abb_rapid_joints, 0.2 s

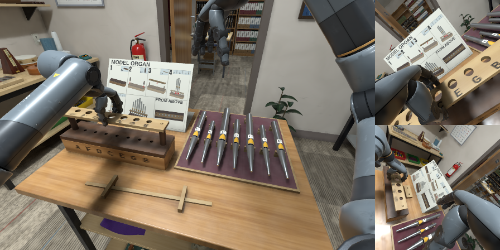R joints 81 82 -28 87 -97 104 -157, 522 -284 379, 0 -1 -100, 100 -1 0, 96, tips 17 -13 122, 29 106 123, 6 107 125, -18 107 121. L joints 80 21 -42 62 61 -75 8, 730 -33 160, 1 0 -100, -77 63 -1, 50, tips 16 -13 123, 26 -79 125, 6 -79 125, -14 -43 57. Torso joints 499. Base. Head -25 33. Camera 131 -38 474, 76 -36 -54, -43 -90 0
T_ROB_R: MoveAbsJ [80.9,81.5,-27.6,87.2,-96.8,103.9,-156.6], vmax, fine, tool0;
T_ROB_R: g_MoveTo 96.0;
T_ROB_R: Set_thumb [16.9,-12.7,121.9];
T_ROB_R: Set_index [29.1,106.0,123.5];
T_ROB_R: Set_middle [5.6,107.0,124.6];
T_ROB_R: Set_ring [-18.0,106.8,121.1];
T_ROB_L: MoveAbsJ [80.2,21.1,-41.8,61.8,61.0,-74.6,8.5], vmax, fine, tool0;
T_ROB_L: g_MoveTo 49.9;
T_ROB_L: Set_thumb [16.3,-12.9,123.4];
T_ROB_L: Set_index [26.5,-79.3,124.9];
T_ROB_L: Set_middle [5.6,-79.4,124.6];
T_ROB_L: Set_ring [-13.5,-42.8,56.7];
Set_torso [498.7];
Set_base [0.0,0.0,0.0];
Set_head [-25.2,32.8];

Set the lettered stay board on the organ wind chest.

T_ROB_R: Set_thumb [16.8,-12.7,121.9];
T_ROB_L: g_MoveTo 34.9;
T_ROB_L: Set_thumb [19.7,-43.8,116.5];
T_ROB_L: Set_index [25.6,-64.2,122.7];
T_ROB_L: Set_middle [5.6,-64.2,121.4];
T_ROB_L: Set_ring [-13.5,-42.9,56.7];
Set_head [-25.1,32.9];
